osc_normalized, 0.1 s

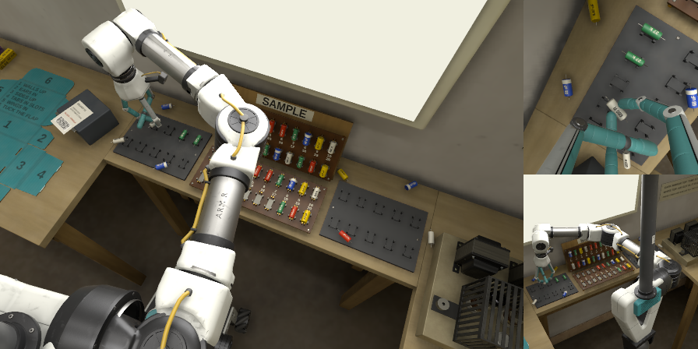R 611 136 58, 11 -1 -99, -98 16 -11, 40, tips 0 53 154, 16 10 202, -6 4 198. Base. Camera 95 -335 873, 45 13 -88, 24 -97 -2

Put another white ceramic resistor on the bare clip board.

[-0.067, -0.161, 0.016, 0.000, 0.000, 0.000, 0.73, 0.000, 0.000, 0.000, 0.000, 0.000, 0.000, 0.000, 0.000, 0.000, 0.000, 0.000, 0.000]
